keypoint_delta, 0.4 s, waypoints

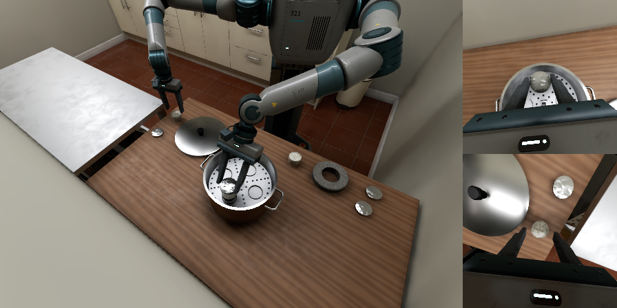R -316 711 838, 0 100 0, -94 0 33, 72. L -32 607 334, -28 87 -41, -83 0 56, 56. Base. Camera 1586, -3 80 60, 100 4 0

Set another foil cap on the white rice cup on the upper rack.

R499537500500501500500501500 L499547500505499498497499503 B500500500
